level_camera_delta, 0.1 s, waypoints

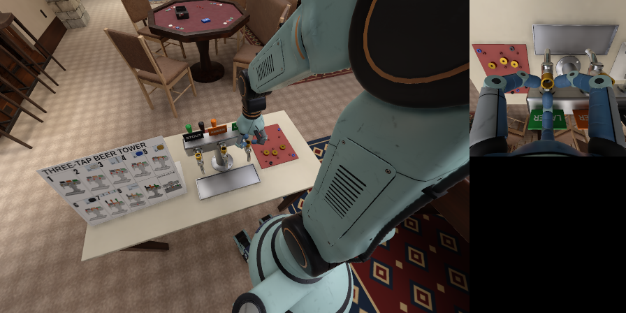R 52 496 374, 0 100 0, -98 0 21, 24, tips 0 -20 133, 18 10 133, -18 10 132. Base. Camera 741, 0 85 53, 100 0 0

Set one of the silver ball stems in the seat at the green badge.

R495486505500500500497t500501500i498499500m502499500
